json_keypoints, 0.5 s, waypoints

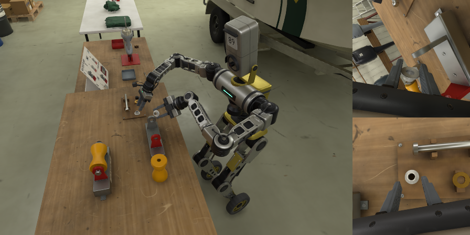R 499 -358 62, 47 -5 -88, -11 -99 0, 40. L 478 -123 172, 70 -48 -54, -6 70 -71, 34. Base. Camera 844 754 961, -36 -66 -65, -88 48 1
{"right": {"points": [442.5, -352.1, 168.0, 501.9, -328.3, 62.1, 495.2, -388.4, 62.1]}, "left": {"points": [394.7, -65.4, 236.2, 476.6, -103.7, 152.9, 479.9, -141.7, 191.2]}, "base": [0.0, 0.0, 0.000]}

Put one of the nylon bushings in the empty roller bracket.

{"right": {"points": [442.4, -351.9, 168.6, 501.7, -328.0, 62.7, 495.1, -388.1, 62.7]}, "left": {"points": [423.6, -36.7, 257.5, 491.7, -60.7, 161.1, 504.1, -70.6, 174.6]}}
